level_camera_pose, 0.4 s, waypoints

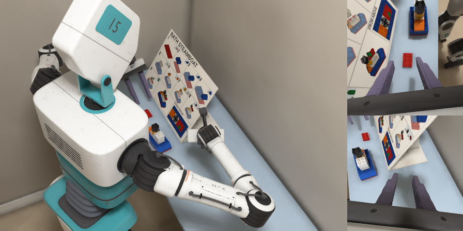R 136 1282 1061, -2 76 64, 100 0 3, 37. L -103 1361 1331, 38 80 -46, -77 0 -64, 55. Base. Camera 1433, 2 74 67, 100 -2 0
R534821515498576564600500503037 L474840583538580454423500436055 B500500500

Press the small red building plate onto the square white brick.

L474843583530580448413500451055
